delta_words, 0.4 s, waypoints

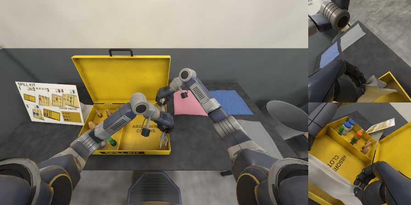R 55 515 417, 0 100 0, -100 0 -1, 0, tips 17 43 122, 24 60 125, 5 57 124, -10 43 56, -22 42 51. L 55 515 237, -1 100 0, -100 -1 0, 0, tips 16 -42 123, 25 -58 126, 7 -57 124, -11 -43 56, -22 -41 51. Base. Head 0 50. Camera 698, 0 77 64, 100 0 0

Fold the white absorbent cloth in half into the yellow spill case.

R left 14 down 34 tipright 1t502523489i498485494m500488494r499500499l500500500 L left 13 down 34 tipright 1 open 1t503474487i496516493m498513493r500500500l501501500 B500500500
